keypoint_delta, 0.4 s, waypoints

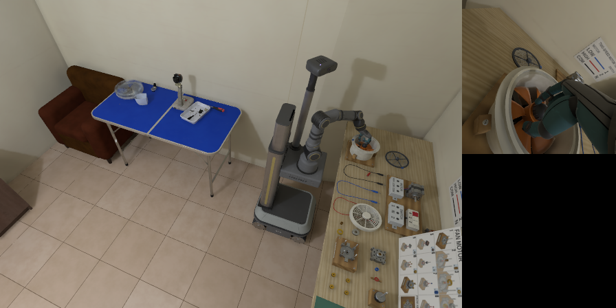R 902 1322 1271, 1 100 0, 80 -1 -60, 22, tips 14 17 104, 16 67 106, 5 37 62. Base. Camera 1421, 0 75 66, 100 0 0

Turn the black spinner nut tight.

R506500451501500494495500502t500500500i496493499m500500500 B500500500
